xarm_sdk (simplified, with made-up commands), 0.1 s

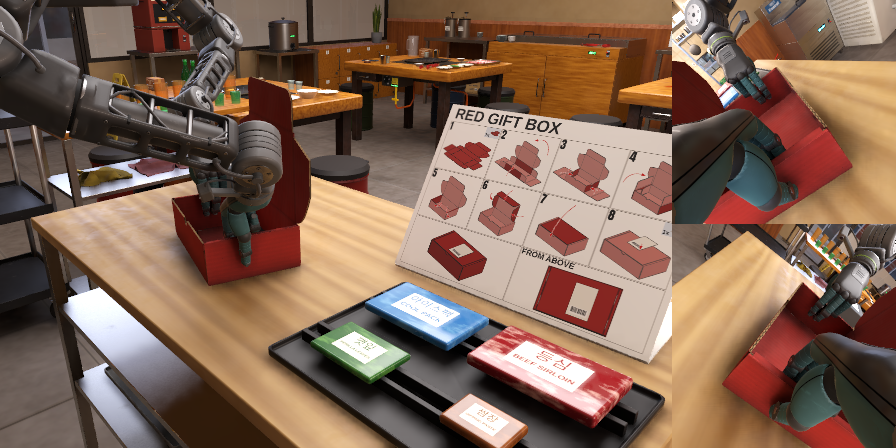R 225 -358 861, 9 0 -100, -21 98 -1, 7, tips 17 37 125, 23 58 123, 6 59 123, -10 43 54. L 180 -122 864, 5 -8 -100, -20 98 -9, 6, tips 15 -33 125, 23 -53 123, 6 -54 123, -11 -44 55. Base. Camera 156 -1242 1262, 23 90 -37, 97 -25 -1
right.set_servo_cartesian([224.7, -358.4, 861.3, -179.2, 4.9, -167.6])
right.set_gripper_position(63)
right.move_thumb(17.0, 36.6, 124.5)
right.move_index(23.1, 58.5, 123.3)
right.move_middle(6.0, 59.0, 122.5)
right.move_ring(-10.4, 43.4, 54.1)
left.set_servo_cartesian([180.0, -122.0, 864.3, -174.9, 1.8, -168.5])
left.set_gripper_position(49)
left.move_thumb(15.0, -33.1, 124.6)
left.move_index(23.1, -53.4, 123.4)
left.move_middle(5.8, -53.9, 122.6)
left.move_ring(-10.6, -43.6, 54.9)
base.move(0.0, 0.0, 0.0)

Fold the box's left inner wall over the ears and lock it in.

right.set_servo_cartesian([220.2, -354.5, 849.5, -180.0, 3.6, -168.2])
right.set_gripper_position(0)
right.move_thumb(17.0, 54.5, 118.3)
right.move_middle(5.5, 58.6, 122.5)
right.move_ring(-10.3, 42.8, 56.3)
left.set_servo_cartesian([180.0, -118.7, 847.3, -179.9, 1.0, -167.6])
left.set_gripper_position(0)
left.move_thumb(16.3, -50.4, 118.8)
left.move_index(22.6, -50.4, 122.1)
left.move_middle(5.8, -51.7, 121.4)
left.move_ring(-10.4, -42.8, 56.2)
